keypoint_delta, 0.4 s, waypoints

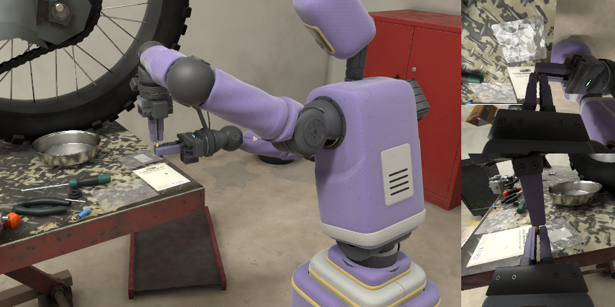R -152 416 984, -89 0 -45, -45 0 89, 5. L -159 382 985, 0 100 1, 89 0 45, 5. Camera 447, 1 39 92, 100 -2 0

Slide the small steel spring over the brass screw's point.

R500499500497501503501501495 L501502497504499503496499499
